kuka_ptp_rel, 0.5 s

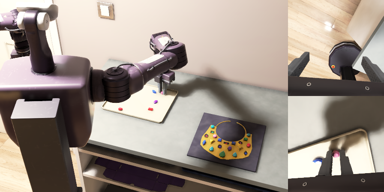R joints 83 47 -105 61 -70 5 -38, 560 -396 22, 0 0 -100, -60 -80 0, 14. L joints 123 39 -124 106 -72 21 153, 477 194 200, 0 0 -100, 0 -100 0, 110. Torso joints 783. Base. Camera -1090 -348 1320, 78 2 -63, 0 -100 -3

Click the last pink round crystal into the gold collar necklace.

R: PTP_REL {A1 3.24, A2 6.45, A3 1.02, A4 7.10, A5 -3.33, A6 -1.19, A7 -0.04}
R: GRIP(0.0)
L: PTP_REL {A1 0.03, A2 0.00, A3 0.03, A4 0.08, A5 -0.02, A6 -0.01, A7 0.07}
